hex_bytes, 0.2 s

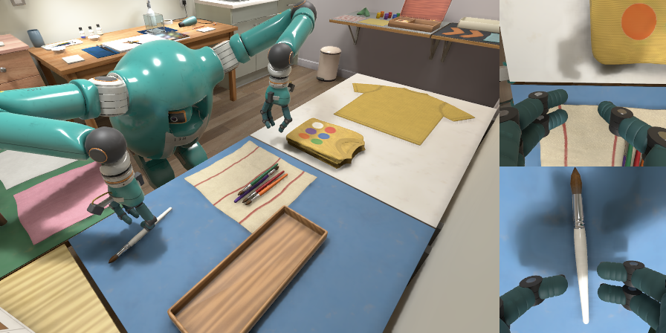R -279 532 440, 1 100 0, -85 1 52, 26, tips 0 -22 129, 12 21 131, -12 21 131. L 87 485 828, -1 100 0, 70 1 -71, 30, tips 0 24 145, 12 -23 146, -12 -23 146. Base. Camera 576, -1 63 78, 100 1 0

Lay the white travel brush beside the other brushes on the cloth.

82680187880B8027F8CA4800800800800800800800800800800800800800800800C21800800800800800800800800800800800800
